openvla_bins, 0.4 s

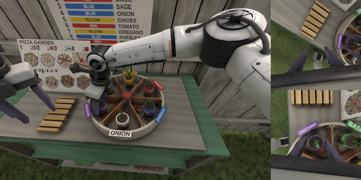R -165 69 517, -24 63 74, 23 -70 67, 69. L -327 77 375, 0 69 72, 80 -43 41, 69. Base. Head -5 46. Camera 523, 0 -69 -72

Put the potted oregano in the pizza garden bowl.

129 92 91 128 128 128 137 128 128 128 128 128 128 137 128 128 128 128 128
